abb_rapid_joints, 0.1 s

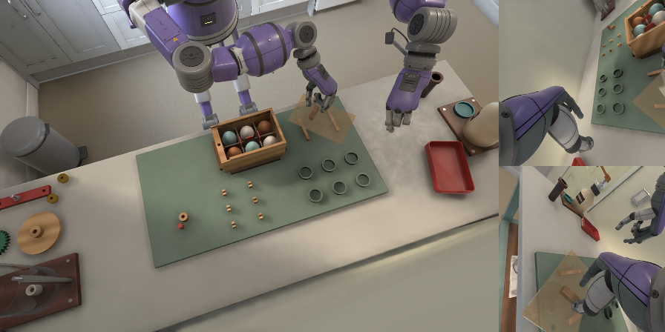R joints 112 -13 -93 87 43 -83 55, 449 233 73, 21 -23 -95, 74 68 0, 17, tips 15 24 125, 15 69 126, 6 44 74, -10 40 66. L joints 140 64 -110 80 109 -51 -44, 617 362 177, 24 20 -95, -64 76 0, 25, tips 16 -19 124, 15 -74 125, 6 -43 74, -10 -40 66. Torso joints 398. Base. Camera 888 -88 825, -38 8 -92, 30 95 -4
T_ROB_R: MoveAbsJ [112.2,-13.5,-92.8,87.0,43.3,-82.7,55.3], vmax, fine, tool0;
T_ROB_R: g_MoveTo 17.1;
T_ROB_R: Set_thumb [14.9,24.2,124.6];
T_ROB_R: Set_index [15.2,68.7,125.6];
T_ROB_R: Set_middle [6.2,44.0,74.2];
T_ROB_R: Set_ring [-10.0,40.3,66.0];
T_ROB_L: MoveAbsJ [139.7,63.5,-109.9,80.2,109.5,-50.9,-44.4], vmax, fine, tool0;
T_ROB_L: g_MoveTo 24.7;
T_ROB_L: Set_thumb [15.6,-19.2,124.1];
T_ROB_L: Set_index [15.2,-74.4,125.5];
T_ROB_L: Set_middle [6.4,-43.4,74.3];
T_ROB_L: Set_ring [-9.8,-40.2,66.0];
Set_torso [398.0];
Set_base [0.0,0.0,0.0];

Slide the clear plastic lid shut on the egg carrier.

T_ROB_R: MoveAbsJ [111.8,-13.5,-93.1,86.9,43.0,-82.4,55.4], vmax, fine, tool0;
T_ROB_R: g_MoveTo 17.4;
T_ROB_R: Set_thumb [15.0,23.7,124.6];
T_ROB_R: Set_index [15.0,69.0,125.6];
T_ROB_R: Set_middle [6.1,43.8,74.3];
T_ROB_R: Set_ring [-10.0,40.3,66.1];
T_ROB_L: g_MoveTo 24.9;
T_ROB_L: Set_thumb [15.5,-19.3,124.1];
T_ROB_L: Set_index [15.2,-73.7,125.5];
T_ROB_L: Set_middle [6.3,-43.9,74.3];
T_ROB_L: Set_ring [-9.8,-40.2,66.1];
